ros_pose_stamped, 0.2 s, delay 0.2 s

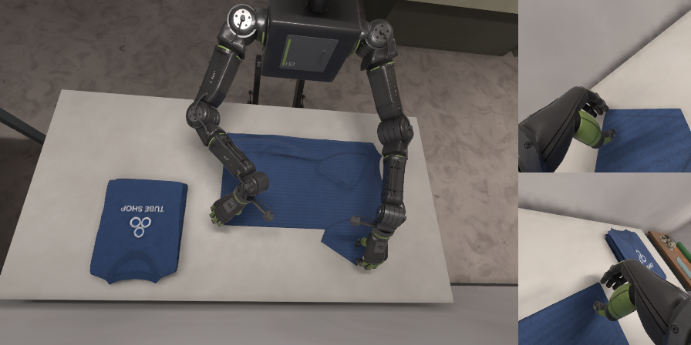R 616 -233 854, 2 -2 -100, 59 -81 3, 37, tips 15 21 124, 21 73 125, 4 73 125, -13 74 121, -28 75 109. L 727 250 846, 4 0 -100, -100 0 -4, 38, tips 15 -21 124, 21 -73 126, 4 -74 125, -12 -74 122, -28 -75 109. Base. Camera 730 -206 1740, -31 9 -95, -3 99 10
right_pose: {position: {x: 0.6161, y: -0.2330, z: 0.8536}, orientation: {x: 0.950, y: 0.311, z: 0.005, w: 0.014}}
right_gripper: {position: 0.0375}
right_thumb: {thumb_x: 0.0148, thumb_y: 0.0207, thumb_z: 0.1242}
right_index: {index_x: 0.0209, index_y: 0.0734, index_z: 0.1253}
right_middle: {middle_x: 0.0038, middle_y: 0.0729, middle_z: 0.1253}
right_ring: {ring_x: -0.0126, ring_y: 0.0741, ring_z: 0.1213}
right_little: {little_x: -0.0279, little_y: 0.0753, little_z: 0.1094}
left_pose: {position: {x: 0.7265, y: 0.2499, z: 0.8461}, orientation: {x: -0.706, y: 0.708, z: -0.014, w: 0.016}}
left_gripper: {position: 0.0376}
left_thumb: {thumb_x: 0.0149, thumb_y: -0.0206, thumb_z: 0.1243}
left_index: {index_x: 0.0205, index_y: -0.0729, index_z: 0.1256}
left_middle: {middle_x: 0.0042, middle_y: -0.0736, middle_z: 0.1253}
left_ring: {ring_x: -0.0123, ring_y: -0.0739, ring_z: 0.1217}
left_little: {little_x: -0.0278, little_y: -0.0752, little_z: 0.1092}
base: {forward: 0.0000, left: 0.0000, turn_left: 0.000}

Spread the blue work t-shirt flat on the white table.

right_pose: {position: {x: 0.6152, y: -0.2331, z: 0.8414}, orientation: {x: 0.950, y: 0.311, z: 0.005, w: 0.014}}
right_thumb: {thumb_x: 0.0150, thumb_y: 0.0207, thumb_z: 0.1243}
right_index: {index_x: 0.0209, index_y: 0.0736, index_z: 0.1253}
right_middle: {middle_x: 0.0038, middle_y: 0.0731, middle_z: 0.1253}
right_ring: {ring_x: -0.0126, ring_y: 0.0742, ring_z: 0.1212}
right_little: {little_x: -0.0278, little_y: 0.0755, little_z: 0.1094}
left_pose: {position: {x: 0.7318, y: 0.2506, z: 0.8325}, orientation: {x: -0.706, y: 0.708, z: -0.010, w: 0.012}}
left_gripper: {position: 0.0379}
left_thumb: {thumb_x: 0.0150, thumb_y: -0.0205, thumb_z: 0.1244}
left_index: {index_x: 0.0205, index_y: -0.0731, index_z: 0.1256}
left_middle: {middle_x: 0.0042, middle_y: -0.0738, middle_z: 0.1254}
left_ring: {ring_x: -0.0123, ring_y: -0.0739, ring_z: 0.1216}
left_little: {little_x: -0.0278, little_y: -0.0754, little_z: 0.1092}
base: {forward: 0.0002, left: 0.0000, turn_left: 0.000}
